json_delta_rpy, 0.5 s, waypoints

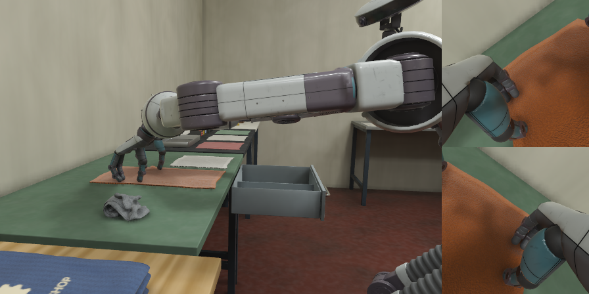R 1053 32 823, 1 -1 -100, 93 37 0, 51, tips 21 22 153, 30 93 155, 6 93 154. L 974 231 823, 1 -1 -100, -93 -38 0, 50, tips 21 -23 153, 30 -93 155, 6 -93 154. Base. Camera -15 1182 1149, 52 -84 -16, -85 -53 1

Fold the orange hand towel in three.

{"right": {"position": {"x": -6.7, "y": -3.0, "z": -1.9}, "rotation": {"roll": 0.0, "pitch": 0.3, "yaw": 0.0}, "grip": 0.29, "thumb": {"thumb_x": -0.1, "thumb_y": 7.1, "thumb_z": 0.0}, "index": {"index_x": 0.0, "index_y": -10.8, "index_z": 0.0}, "middle": {"middle_x": 0.0, "middle_y": -9.7, "middle_z": 0.0}}, "left": {"position": {"x": -6.8, "y": -2.1, "z": -2.0}, "rotation": {"roll": 0.0, "pitch": 0.1, "yaw": 0.0}, "grip": 0.30, "thumb": {"thumb_x": 0.2, "thumb_y": -5.5, "thumb_z": 0.0}, "index": {"index_x": 0.0, "index_y": 9.6, "index_z": 0.0}, "middle": {"middle_x": 0.0, "middle_y": 8.0, "middle_z": -0.1}}, "base": {"forward": 0.0, "left": 0.1, "turn_left": 0.0}}
